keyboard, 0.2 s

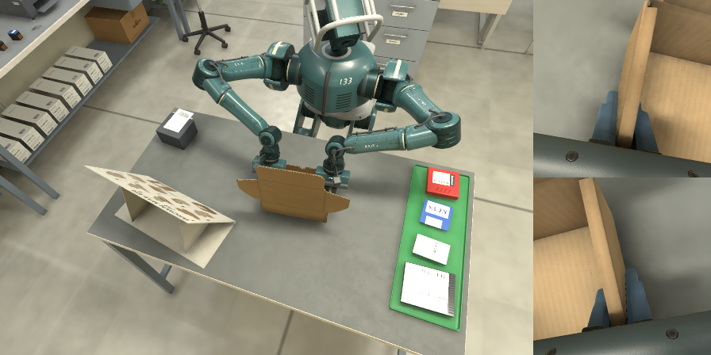R -91 1033 644, -12 90 -41, -96 0 28, 9. L 119 1032 583, -11 90 -43, -96 1 26, 11. Base. Camera 1059, -8 83 56, 100 9 0

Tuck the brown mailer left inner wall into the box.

R> x3 L> r10 x2
